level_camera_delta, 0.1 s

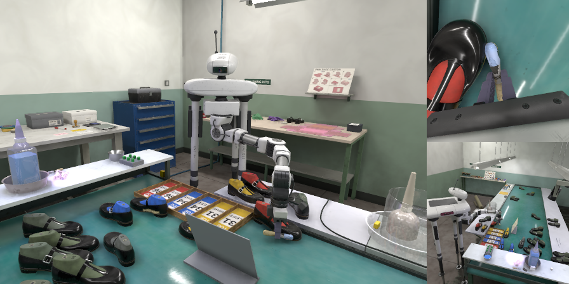R 261 596 932, 0 100 -5, -12 -5 -99, 14. Base. Camera 1326, 0 24 97, 100 -2 0

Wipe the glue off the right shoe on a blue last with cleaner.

R466500531501499500486 B500500500
